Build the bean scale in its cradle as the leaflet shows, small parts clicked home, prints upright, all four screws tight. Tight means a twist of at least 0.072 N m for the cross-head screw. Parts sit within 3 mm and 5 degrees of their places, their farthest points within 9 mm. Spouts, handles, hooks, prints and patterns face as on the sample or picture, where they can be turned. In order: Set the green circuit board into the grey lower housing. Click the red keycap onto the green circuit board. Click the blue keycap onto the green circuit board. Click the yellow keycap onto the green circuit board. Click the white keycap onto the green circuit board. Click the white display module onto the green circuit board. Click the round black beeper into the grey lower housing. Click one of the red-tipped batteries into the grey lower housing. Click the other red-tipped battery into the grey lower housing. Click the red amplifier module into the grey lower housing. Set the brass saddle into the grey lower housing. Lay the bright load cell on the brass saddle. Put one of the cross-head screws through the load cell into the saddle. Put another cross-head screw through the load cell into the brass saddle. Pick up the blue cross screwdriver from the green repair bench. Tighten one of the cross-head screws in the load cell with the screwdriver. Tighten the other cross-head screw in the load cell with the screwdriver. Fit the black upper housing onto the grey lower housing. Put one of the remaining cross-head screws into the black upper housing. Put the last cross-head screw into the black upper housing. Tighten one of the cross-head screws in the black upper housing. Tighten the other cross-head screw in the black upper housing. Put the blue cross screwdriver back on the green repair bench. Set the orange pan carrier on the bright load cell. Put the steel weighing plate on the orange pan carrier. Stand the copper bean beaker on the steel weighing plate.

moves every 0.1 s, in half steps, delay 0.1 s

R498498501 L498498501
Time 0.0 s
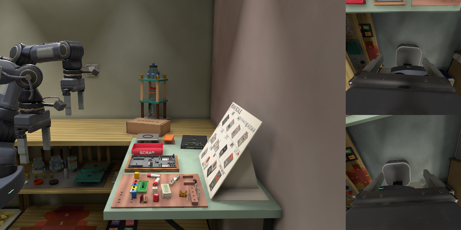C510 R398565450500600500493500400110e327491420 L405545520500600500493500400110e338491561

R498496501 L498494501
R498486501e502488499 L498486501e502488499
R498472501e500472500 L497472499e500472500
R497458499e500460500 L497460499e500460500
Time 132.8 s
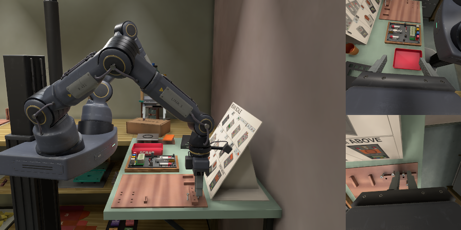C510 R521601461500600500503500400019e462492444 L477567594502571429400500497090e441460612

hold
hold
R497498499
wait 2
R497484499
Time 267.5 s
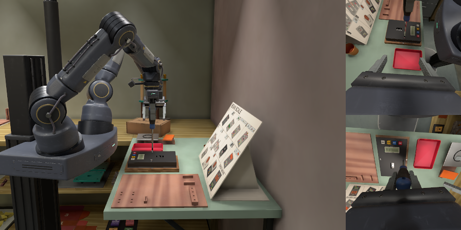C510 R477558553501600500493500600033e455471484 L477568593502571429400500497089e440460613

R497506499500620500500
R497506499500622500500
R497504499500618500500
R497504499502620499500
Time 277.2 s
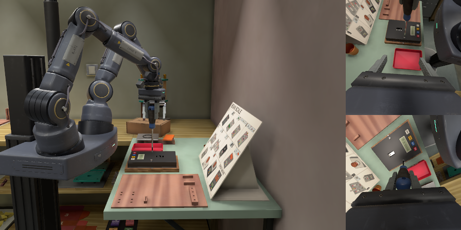C510 R477558553500600500406500534033e417461518 L477568593502571429400500497089e440460613

R499498498500384500500
R497498499500384500500
R497498499500382500500
R497498499500382500500
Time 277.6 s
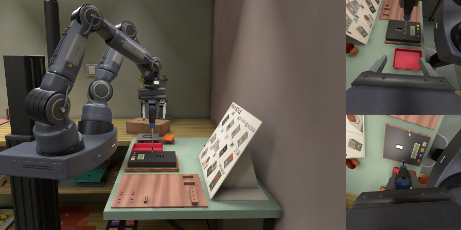C510 R477557553500600500411500455033e423459512 L477567593502571429400500497089e440460613

R497498499500382500500
R498498496500382500500
R498498496500384500500
R497498499500384500500
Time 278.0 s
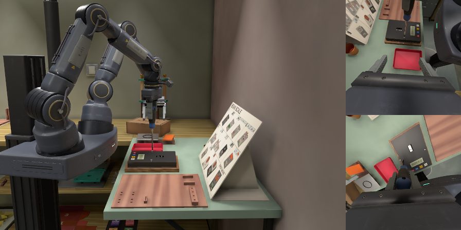C510 R477557553500600500474500403033e429459505 L477568593502571429400500497089e440460613

R497498499500382500500
R497498499500384500500
R497498499500380500500
R497500499498382501500
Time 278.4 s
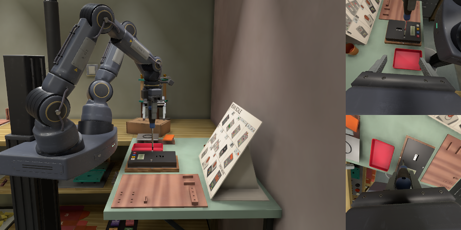C510 R477557553500600500553500415033e435460499 L477568593502571429400500497089e440460613

R497500499498384501500
R497498499500384500500
R498498496500384500500
R497498497500380500500
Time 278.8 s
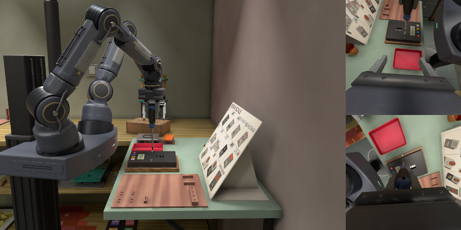C510 R477557553500600499599500483033e441462494 L477568593502571429400500497089e440460613

R497500499500384500500
R497498499500382500500
R497498499500384500500
R497498499500382500500
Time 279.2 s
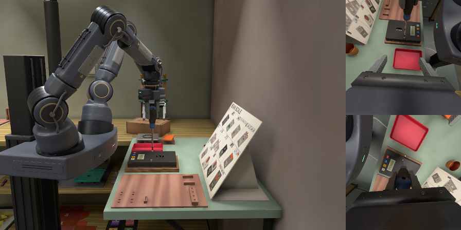C510 R477557553501600499579500562033e447465489 L477568593502571429400500497089e440460613

R497500499500380500500
R497500497500382500500
R497498497500384500500
R497498499500384500500
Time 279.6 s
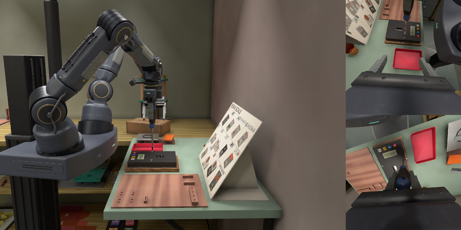C510 R477558553501600500506500600033e453470484 L477568593502571429400500497089e440460613

R497498499500380500500
R497498499500382500500
R497500497500388500500
R497502499500428500500
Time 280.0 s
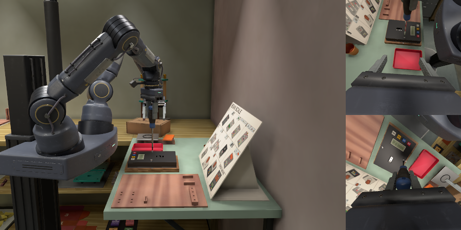C510 R477557553501600500430500571033e458475480 L477568593502571429400500497089e440460613

R497506499
R497508499500496500500
R497508497
R497504499
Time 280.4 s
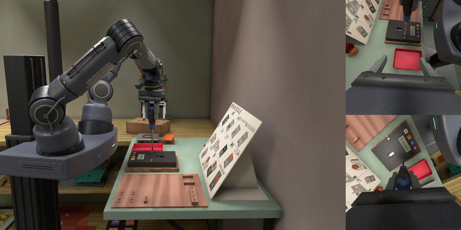C510 R477559553501600501411500546033e461478479 L477568593502571429400500497089e440460613

R499504498
hold
hold
R497504497500546500500
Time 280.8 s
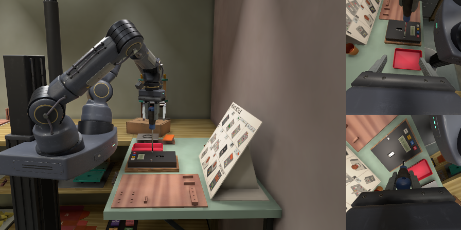C510 R477559553500600500411500546033e461478479 L477568593502571429400500497089e440460613

R497504497500594500500
R497504497500618500500
R497504499500618500500
R497504499500618500500
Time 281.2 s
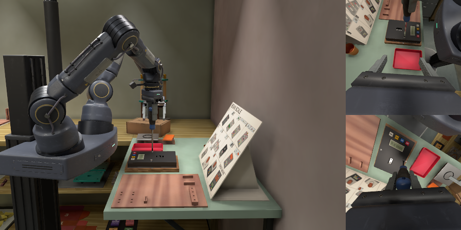C510 R477559553501600500453500588033e458474481 L477568593502571429400500497089e440460613

R497504499500622500500
R497504499500620500500
R497504499500620500500
R497504499499622498500
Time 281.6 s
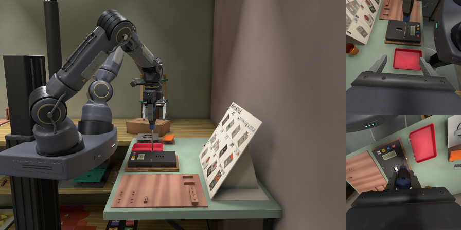C510 R477559553500600500534500594033e452469486 L477568593502571429400500497089e440460613

R497504497501620497500
R497504497502620499500
R499504498502618499500
R499504498500622500500
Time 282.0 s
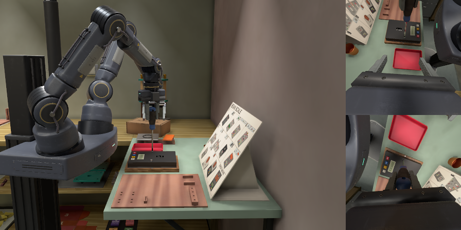C510 R477559553500600500593500537033e446465490 L477568593502571429400500497089e440460613

R497504499499622498500
R497504497499622498500
R497504497501620497500
R498504496502620499500
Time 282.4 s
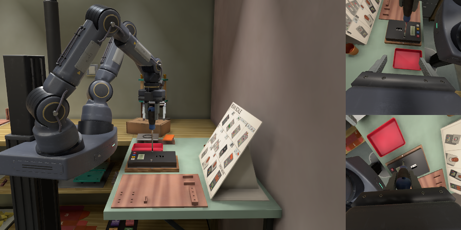C510 R477559553500600499589500455033e440462496 L477568593502571429400500497089e440460613

R499504498500620500500
R499504498500620500500
R497504499499622498500
R497504497499620498500
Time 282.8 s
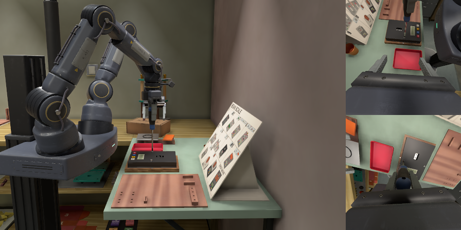C510 R477559553499600500527500404033e435460501 L477568593502571429400500497089e440460613

R497504497499620498500
R498504496499622498500
R497504497499622498500e464502542
R497504497500618500500
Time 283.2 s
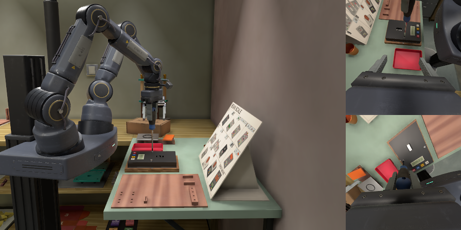C510 R477559553499600500446500416033e429460507 L477568593502571429400500497089e440460613

R497504497499620498500
R497504497500620500500
R497504499500620500500
R497504499500620500500
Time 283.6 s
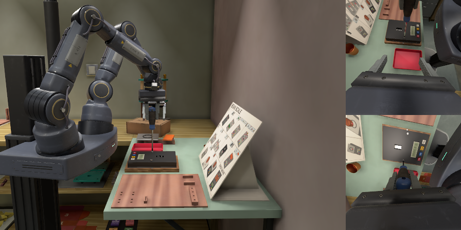C510 R477559553500600501404500473033e422460514 L477568593502571429400500497089e440460613

R497502499500612500500
R497496497500576500500
R497488497500526500500
R497488499500460500500
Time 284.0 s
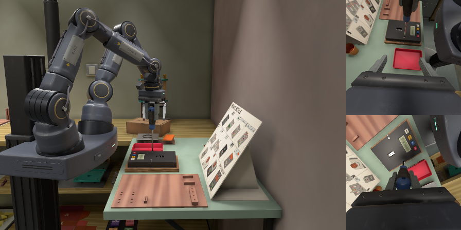C510 R477559553500600501410500545033e417462520 L477568593502571429400500497089e440460613

R497492499500412500500
R499498498500386500500
R499498498500382500500
R497498499500384500500
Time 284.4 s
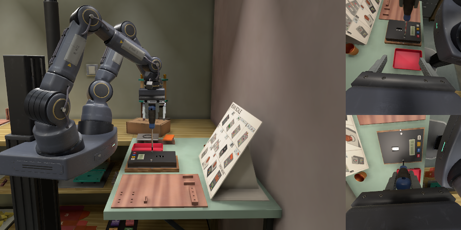C510 R477558553500600500401500485033e420460516 L477567593502571429400500497089e439460613

R497498499500384500500
R497498497500384500500
R497498499500382500500
R497498499500382500500
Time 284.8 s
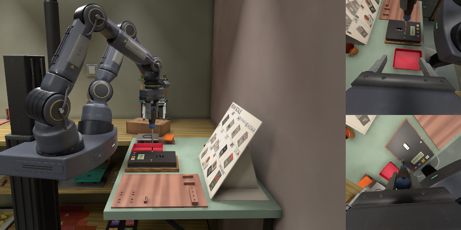C510 R477558553500600500445500417033e426459509 L477568593502571429400500497089e439460613

R499498498500382500500
R499498498500382500500
R497498497500382500500e525504478
R497498499500384500500
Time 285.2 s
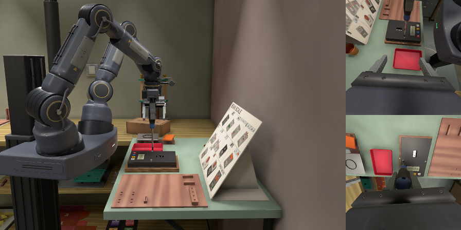C510 R477558553500600499524499403033e432460502 L477568593502571429400500497089e439460613

R497498499500380500500
R497500499500382500500
R497500497500384500500
R497498497498382501500
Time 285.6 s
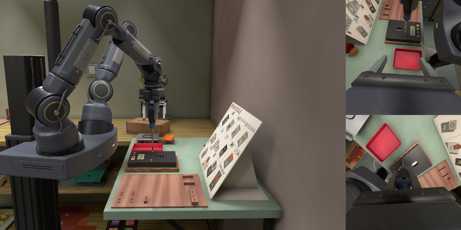C510 R477558553500600500583499444033e438461497 L477568593502571429400500497089e440460613

R497498499498380501500
R499498498500382500500
R499498498500382500500
R497498499500380500500
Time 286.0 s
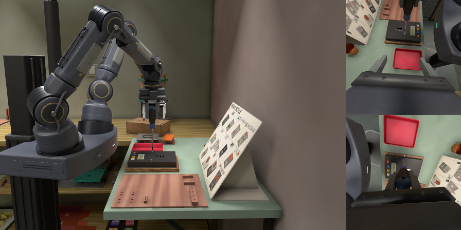C510 R477558553501600499594500534033e444463492 L477568593502571429400500497089e440460613

R496500500500380500500
R497500497500382500500
R498498496500384500500
R497498499500380500500
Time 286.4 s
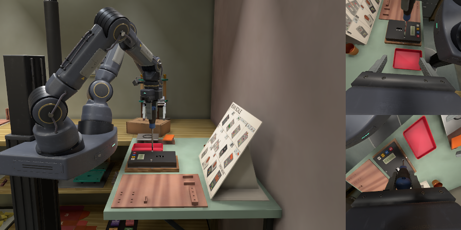C510 R477558553501600500537500593033e450467487 L477568593502571429400500497089e440460613

R497498499500380500500
R497498499500384500500
R497498497500384500500
R497498499500384500500
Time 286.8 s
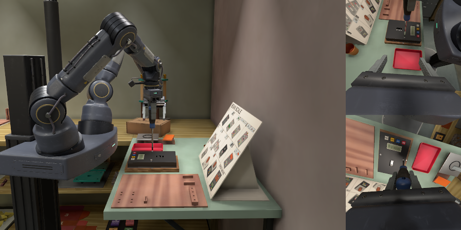C510 R477558553501600500464500593033e455472483 L477568593502571429400500497089e440460613

R497500499500390500500
R497504499500430500500
R497506497500472500500
R499508498
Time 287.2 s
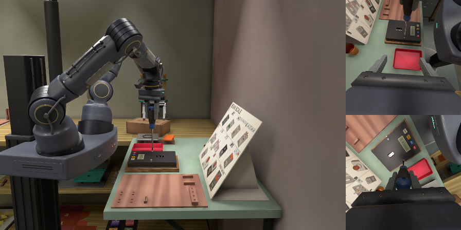C510 R477558553501600500411500546033e460477480 L477568593502571429400500497089e440460613

R499508498500500500500
hold
hold
R497504497500546500500
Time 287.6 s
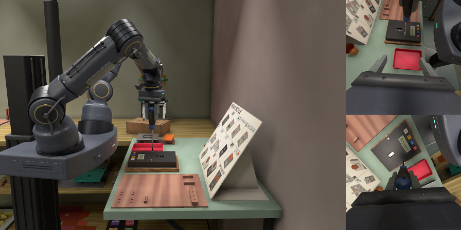C510 R477559553500600500411500546033e461477480 L477568593502571429400500497089e440460613

R497504497500590500500
R497504499500614500500
R497504499500616500500
R497504499500620500500
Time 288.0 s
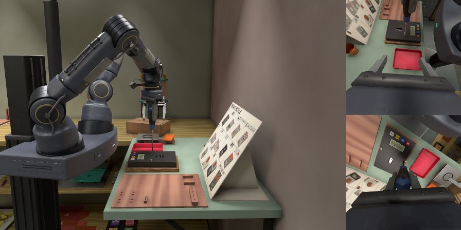C510 R477559553500600500452500588033e458474482 L477568593502571429400500497089e440460613

R497504499500616500500
R497504499500618500500
R497504497501616497500
R497504497501616497500
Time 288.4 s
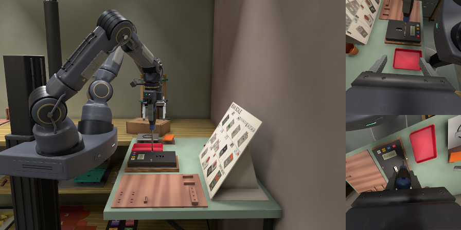C510 R477559553500600500532500595033e452469486 L477568593502571429400500497089e440460613

R497504499500616500500
R499504498500616500500
R497504499499616498500
R497504497501618497500
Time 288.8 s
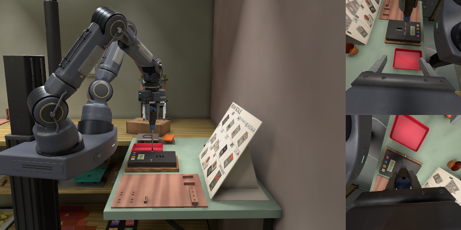C510 R477559553500600499591500542033e447465491 L477568593502571429400500497089e440460613

R497504497501616497500
R498504496502618499500
R499504498500618500500
R499504498499618498500
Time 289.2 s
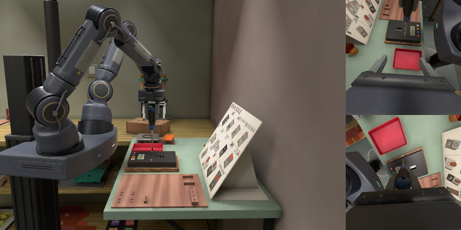C510 R477559553500600500593500464033e441462495 L477568593502571429400500497089e440460613

R497504499499618498500
R497504497499620498500
R498504496499616498500
R498504496499614498500
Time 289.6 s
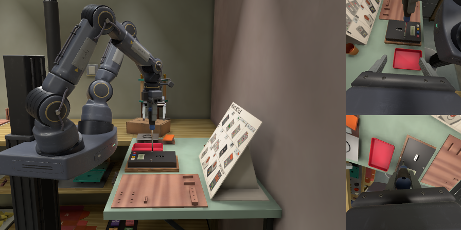C510 R477559553499600500537500407033e435460501 L477568593502571429400500497089e440460613

R497504497499616498500
R497504497499618498500
R497504497499618498500
R497504497499618498500e464504542
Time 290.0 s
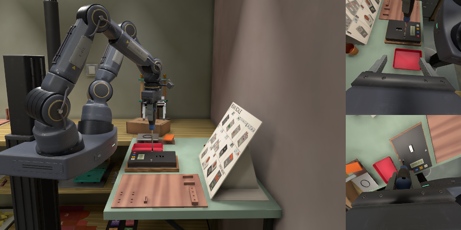C510 R477559553499600500459500409033e430460506 L477568593502571429400500497089e440460613

R497504499499618498500
R497504499499616498500
R497504497500616500500
R498504496500618500500
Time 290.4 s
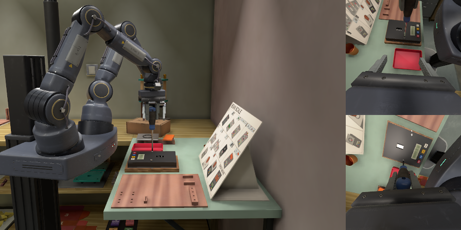C510 R477559553500600500405500467033e423460514 L477568593502571429400500497089e440460613

R497504497500610500500
R497496499499574498500
R497488499499524498500
R497488499500464500500
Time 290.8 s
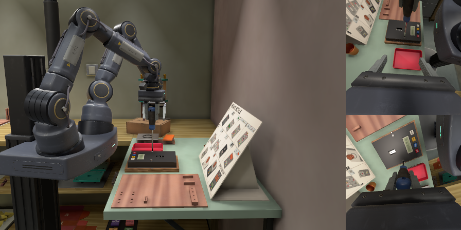C510 R477559553500600501404500528033e417462519 L477568593502571429400500497089e440460613

R497492499500416500500
R498498496500396500500
R497498499500390500500
R497498499500392500500
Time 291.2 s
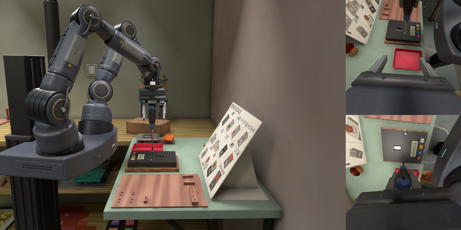C510 R477558553500600500404500472033e421460515 L477567593502571429400500497089e439460613

R497498499500390500500
R497498497500390500500
R498498496500390500500
R497498499500390500500
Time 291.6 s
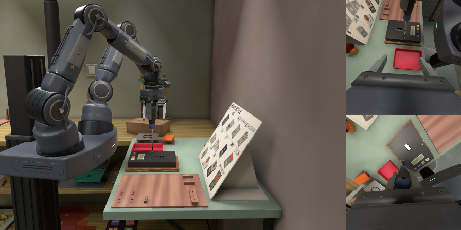C510 R477558553500600500452500412033e426459508 L477568593502571429400500497089e439460613

R497498499500392500500
R497498499500390500500
R498498496498390501500
R499498498498390501500
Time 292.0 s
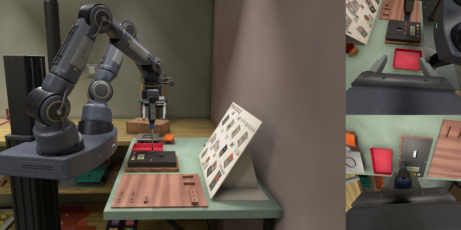C510 R477558553500600500528500404033e432460502 L477568593502571429400500497089e439460613

R497498499500390500500
R497500499500392500500
R497500499500396500500e521506482
R497502499500434500500
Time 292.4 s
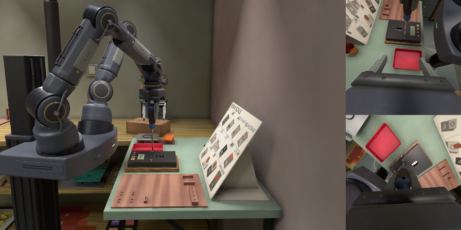C510 R477558553500600499588499452033e438461497 L477568593502571429400500497089e439460613

R497506499500474500500
R497508497
R497508497
R498506496
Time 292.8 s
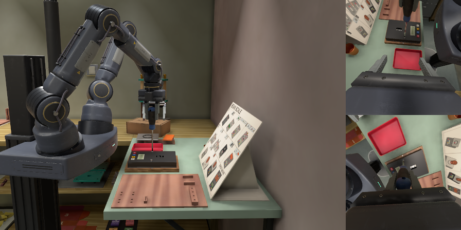C510 R477559553500600499596500471033e440462496 L477568593502571429400500497089e440460613

hold
R499504498
hold
R499504498499506498500
R498504496501532497500
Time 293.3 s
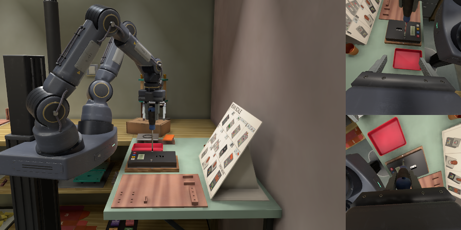C510 R477559553500600499596500470033e440462496 L477568593502571429400500497089e440460613

R498504496501562497500
R498504496499578498500
R499504498499582498500
R499504498499584498500
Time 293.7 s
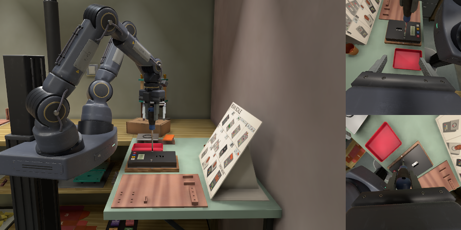C510 R477559553500600499580500440033e438461498 L477568593502571429400500497089e440460613

R498504496499582498500
R498504496499584498500
R498504496499584498500
R497504497499584498500
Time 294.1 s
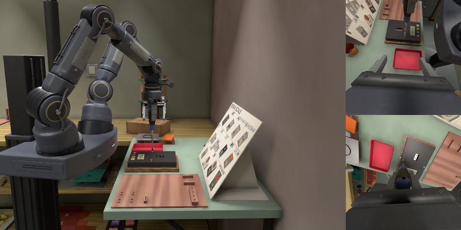C510 R477559553499600500534500406033e434460502 L477568593502571429400500497089e440460613

R497504497499578498500
R498504496499562498500
R499504498499542498500
R499504498499532498500
